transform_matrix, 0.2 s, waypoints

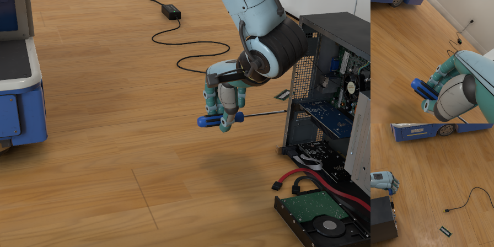R 442 606 95, -18 6 -98, -98 -7 18, 19, tips 18 38 148, 25 75 149, 5 74 149, -15 71 145, -33 71 130. Camera 1283 236 573, -83 29 -47, 32 95 3
matrix: 0.061 -0.981 -0.184 0.442 -0.996 -0.073 0.056 0.606 -0.069 0.180 -0.981 0.095; gripper: 0.019; thumb: 0.018 0.038 0.148; index: 0.025 0.075 0.149; middle: 0.005 0.074 0.149; ring: -0.015 0.071 0.145; little: -0.033 0.071 0.130

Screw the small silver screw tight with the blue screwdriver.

matrix: 0.064 -0.987 -0.149 0.442 -0.996 -0.073 0.056 0.606 -0.066 0.144 -0.987 0.095; gripper: 0.003; thumb: 0.017 0.051 0.144; index: 0.025 0.068 0.147; middle: 0.004 0.069 0.148; ring: -0.015 0.068 0.144; little: -0.032 0.072 0.130
